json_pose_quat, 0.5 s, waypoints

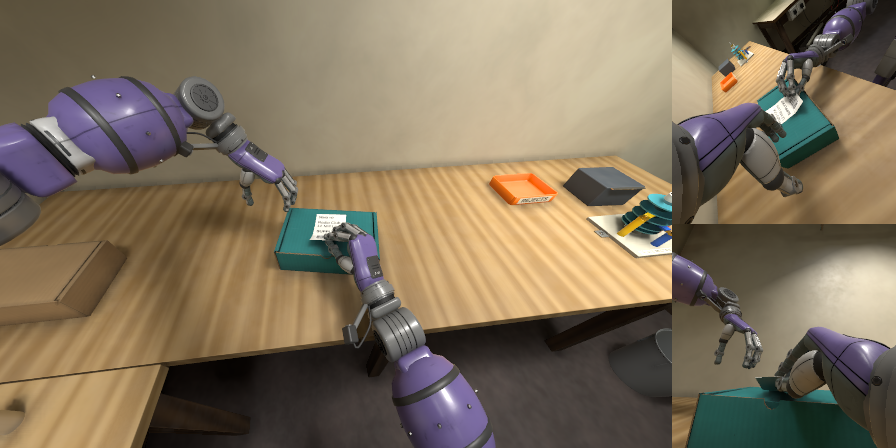R 479 12 98, 70 64 -33, 54 -17 82, 0, tips 15 41 124, 21 51 125, 4 54 123, -12 57 121. L 558 156 135, 1 10 -99, 7 99 10, 70, tips 15 -4 124, 21 -89 125, 4 -89 125, -13 -90 121. Base. Head 0 46. Camera 163 0 476, 69 0 -72, 0 -100 0
{"right": {"position": [0.479, 0.012, 0.098], "rotation": [0.092, 0.506, 0.638, 0.573], "gripper": 0.000, "thumb": [0.015, 0.041, 0.124], "index": [0.021, 0.051, 0.125], "middle": [0.004, 0.054, 0.123], "ring": [-0.012, 0.057, 0.121]}, "left": {"position": [0.558, 0.156, 0.135], "rotation": [0.002, 0.035, 0.998, 0.052], "gripper": 0.070, "thumb": [0.015, -0.004, 0.124], "index": [0.021, -0.089, 0.125], "middle": [0.004, -0.089, 0.125], "ring": [-0.013, -0.090, 0.121]}, "base": [0.000, 0.000, 0.000], "head": [-0.001, 0.804]}

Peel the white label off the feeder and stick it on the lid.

{"right": {"position": [0.479, 0.014, 0.097], "rotation": [0.097, 0.512, 0.634, 0.571], "thumb": [0.017, 0.047, 0.122], "index": [0.020, 0.045, 0.123], "middle": [0.004, 0.052, 0.122]}, "left": {"position": [0.559, 0.109, 0.126], "rotation": [0.002, 0.039, 0.998, 0.052], "thumb": [0.015, -0.005, 0.124], "ring": [-0.013, -0.089, 0.121]}, "head": [0.000, 0.804]}
